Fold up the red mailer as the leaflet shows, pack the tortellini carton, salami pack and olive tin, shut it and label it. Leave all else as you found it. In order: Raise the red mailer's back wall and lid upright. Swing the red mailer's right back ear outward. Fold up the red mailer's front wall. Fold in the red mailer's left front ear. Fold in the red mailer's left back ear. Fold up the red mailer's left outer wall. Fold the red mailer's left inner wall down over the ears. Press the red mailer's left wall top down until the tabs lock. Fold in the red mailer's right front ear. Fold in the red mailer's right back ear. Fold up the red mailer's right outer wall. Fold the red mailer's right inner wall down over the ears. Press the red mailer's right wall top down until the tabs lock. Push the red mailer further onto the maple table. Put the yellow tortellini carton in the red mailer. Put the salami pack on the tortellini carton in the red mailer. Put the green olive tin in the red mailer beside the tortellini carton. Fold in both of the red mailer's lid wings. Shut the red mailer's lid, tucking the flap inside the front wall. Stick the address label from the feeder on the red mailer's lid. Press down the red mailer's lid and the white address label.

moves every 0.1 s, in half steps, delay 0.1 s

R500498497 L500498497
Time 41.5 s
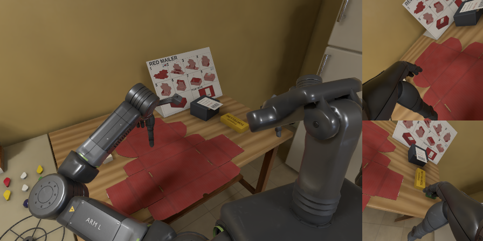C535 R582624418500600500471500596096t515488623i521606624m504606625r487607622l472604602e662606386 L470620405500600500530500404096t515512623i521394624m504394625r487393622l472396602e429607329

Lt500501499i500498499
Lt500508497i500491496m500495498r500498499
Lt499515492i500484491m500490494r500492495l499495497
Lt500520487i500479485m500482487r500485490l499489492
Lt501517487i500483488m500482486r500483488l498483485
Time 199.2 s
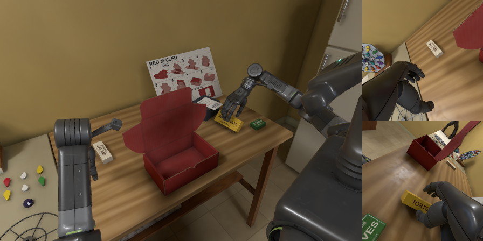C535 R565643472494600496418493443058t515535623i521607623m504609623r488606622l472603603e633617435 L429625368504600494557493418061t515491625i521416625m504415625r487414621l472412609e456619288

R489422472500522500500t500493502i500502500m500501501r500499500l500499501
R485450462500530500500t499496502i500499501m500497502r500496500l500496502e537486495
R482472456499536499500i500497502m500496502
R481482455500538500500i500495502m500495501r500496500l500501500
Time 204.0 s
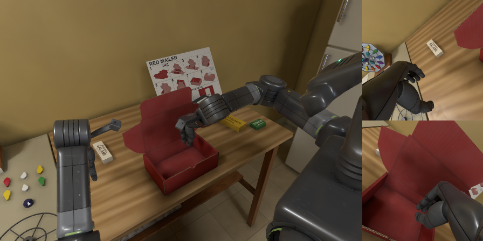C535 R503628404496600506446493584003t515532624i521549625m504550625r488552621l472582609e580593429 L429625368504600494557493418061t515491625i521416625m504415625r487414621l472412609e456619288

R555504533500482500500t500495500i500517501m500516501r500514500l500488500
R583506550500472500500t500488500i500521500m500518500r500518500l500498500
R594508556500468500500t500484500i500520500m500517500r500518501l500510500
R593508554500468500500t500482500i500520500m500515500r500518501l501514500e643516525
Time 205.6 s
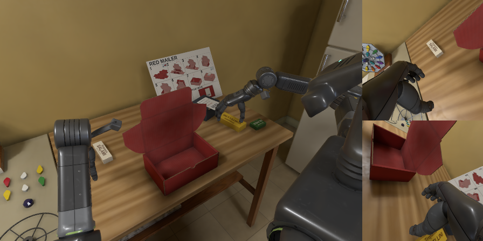C535 R553634448493600500400493503081t515499625i521595625m504594625r488595622l473593608e654602430 L429625368504600494557493418061t515491625i521416625m504415625r487414621l472412609e456619288

R522500551501462501500
R522500551503462500500
R524500550501462499500e469500514
R524502550500462500500e465498515
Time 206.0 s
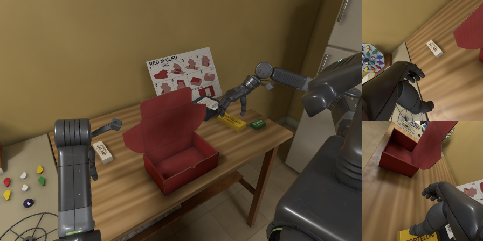C535 R558635459493600498403493476081t515499625i521595625m504594625r488595622l473593608e650603432 L429625368504600494557493418061t515491625i521416625m504415625r487414621l472412609e456619288

R522500551500464500500
R522500551501464499500
R522500551503462500500
R522502548503464500500
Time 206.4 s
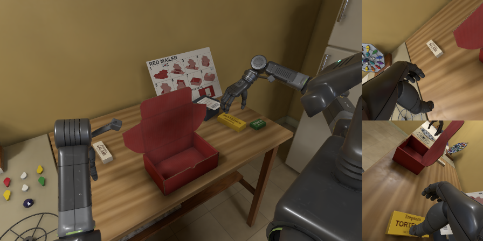C535 R563636470494600496413493450081t515499625i521595625m504594625r488595622l473593608e639603435 L429625368504600494557493418061t515491625i521416625m504415625r487414621l472412609e456619288

R524500550501464499500
R518500538500470500500
R510498518500484500500
hold
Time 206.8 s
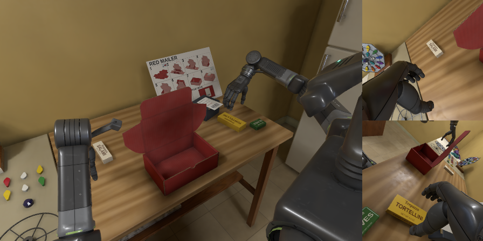C535 R566636478494600494425492434081t515499625i521595625m504594625r488595622l473593608e627602438 L429625368504600494557493418061t515491625i521416625m504415625r487414621l472412609e456619288

hold
hold
R490528490
R482558481
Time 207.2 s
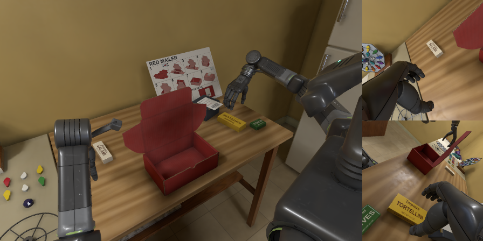C535 R566638478494600495425493434081t515499625i521595625m504594625r488595622l473593608e628603438 L429625368504600494557493418061t515491625i521416625m504415625r487414621l472412609e456619288

R483564480
R489550486e506516497
R493544490
R499542493
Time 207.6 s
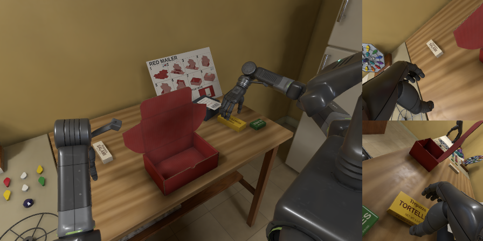C535 R563651475495600495425493434081t515499625i521595625m504594625r488595622l473593608e629608437 L429625368504600494557493418061t515491625i521416625m504415625r487414621l472412609e456619288

R499542496
R500538497
R500522497
R501506499
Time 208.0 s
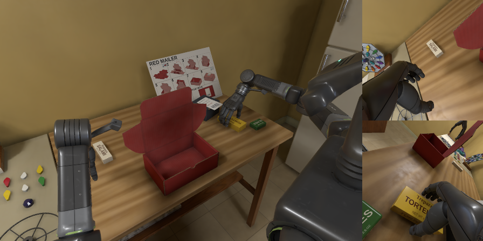C535 R563659475495600495425493434081t515499625i521595625m504594625r488595622l473593608e629611437 L429625368504600494557493418061t515491625i521416625m504415625r487414621l472412609e456619288

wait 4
R499496499
hold
hold
hold
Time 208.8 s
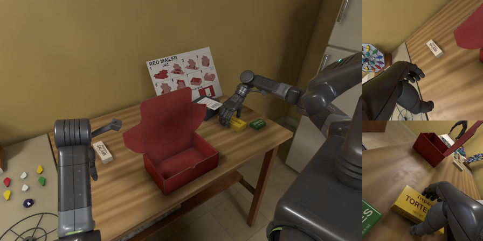C535 R563659475495600495425493434081t515499625i521595625m504594625r488595622l473593608e629611437 L429625368504600494557493418061t515491625i521416625m504415625r487414621l472412609e456619288

Rt500504500i500496500m500495500r500496500l500494501
hold
Ri500496500m500495500l500495501
Rt500503500i500496500m500495500r500496500l499500499
Rt500503500i500496500m500495500l499502499
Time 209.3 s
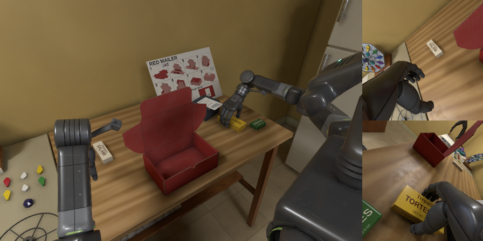C535 R563659475495600495425493434073t515503625i521591625m504589625r488591622l474584611e629611437 L429625368504600494557493418061t515491625i521416625m504415625r487414621l472412609e456619288

Rt500503500i500496500m500495500r500496500l499503498
Rt500503500i501496500m500495500r500496500l499503498
Rt500504500i501495500m500495500r500496500l499503498
Ri500495500m500495500r500496500l499508498
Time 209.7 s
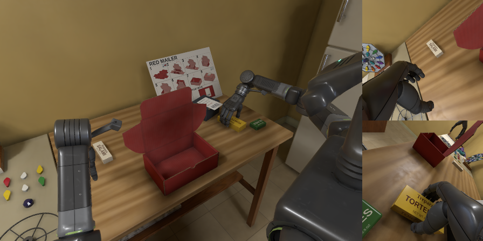C535 R563659475495600495425493434063t515506625i521585625m504582626r488586622l473582611e629611437 L429625368504600494557493418061t515491625i521416625m504415625r487414621l472412609e456619288

Rt500504500i500495500m500495500r500495500
Rt500504500i500495500m500500499r500495500
Rt500499500i500495500m500501500r500495500
Rt499500500i500499500m500499500r500494500
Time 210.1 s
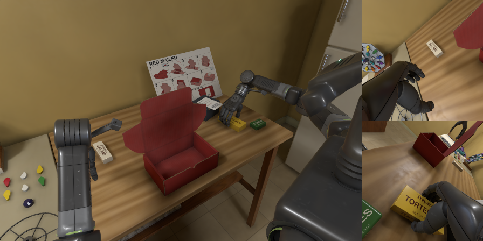C535 R563659475495600495425493434056t515509625i521579626m504580625r488580622l472590609e629611437 L429625368504600494557493418061t515491625i521416625m504415625r487414621l472412609e456619288

Rt500507500i500497500m500497500r500494500
Rt501515499i500495499m500495499r500499499
Rt501519498i500492499m500495499r500497499
Rt500518498i500492499r500496499
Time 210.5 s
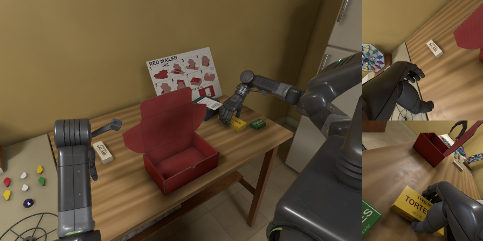C535 R563659475495600495425493434054t516510625i521578625m504578625r488578622l472590609e629611437 L429625368504600494557493418061t515491625i521416625m504415625r487414621l472412609e456619288

Rt500518498i499489499m500493499r500497499
Rr500496499
hold
Rt499518498m500494499r500497500
R500492497
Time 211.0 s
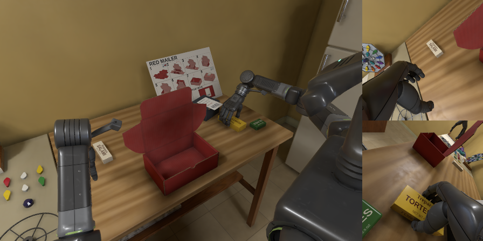C535 R563659475495600495425493434052t516510625i520578626m504577625r487577621l472590609e629611437 L429625368504600494557493418061t515491625i521416625m504415625r487414621l472412609e456619288

R500484497
R501474499
R501468499
R501460496
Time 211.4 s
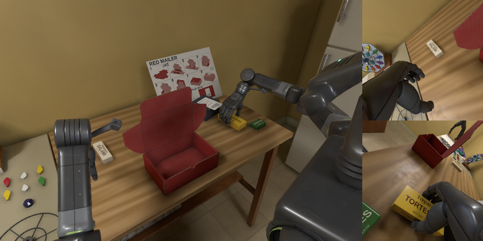C535 R563655475495600495425493434053t516510625i520577626m504577625r487577622l472590609e629610437 L429625368504600494557493418061t515491625i521416625m504415625r487414621l472412609e456619288

R501454496
R501460499
R501480499
hold
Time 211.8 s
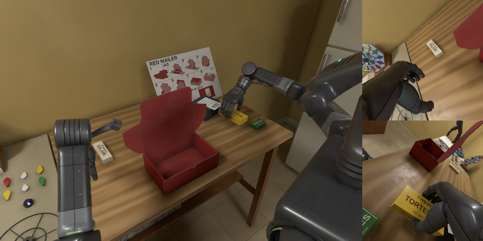C535 R563648475495600495425493434053t516510625i520577626m504577625r487577622l472590609e629607437 L429625368504600494557493418061t515491625i521416625m504415625r487414621l472412609e456619288

hold
R510480476
R519458453t498518498
R515438435500504500500e559478489
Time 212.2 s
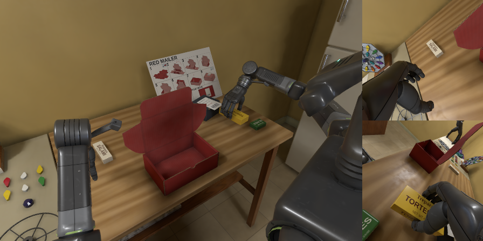C535 R564645472495600495425493434053t516510625i520577626m504577625r487577622l472590609e631607437 L429626368504600494557493418061t515491625i521416625m504415625r487414621l472412609e456619288

R502430428500510500500
R489440429500520500500
R481458438500532500500
R478476449499538501500
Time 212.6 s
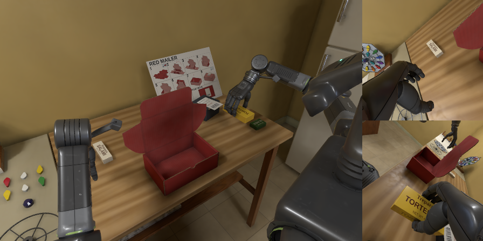C535 R563632456495600497416494446053t514510624i520577626m504577625r487577622l472590609e646603433 L429625368504600494557493418061t515491625i521416625m504415625r487414621l472412609e456619288

R479484459499540501500
R478488463499540501500
R478488463500538500500
R478490463500538500500
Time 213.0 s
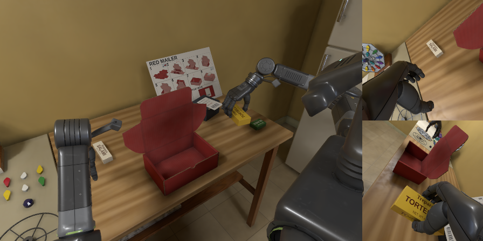C535 R558630448493600498404493472053t514510624i520577626m504577625r487577622l472590609e652602430 L429625368504600494557493418061t515491625i521416625m504415625r487414621l472412609e456619288

R478490463500540500500
R479492465499540501500
R478490463499540501500
R476490464500538500500
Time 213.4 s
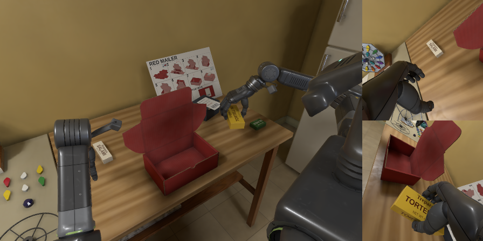C535 R553629441493600500400493501053t514510624i520577626m504577625r487577622l472590609e655601429 L429625368504600494557493418061t515491625i521416625m504415625r487414621l472412609e456619288

R476490464500538500500e491488506
R475490463500538500500
R473490462500540500500
R466492460500540500500
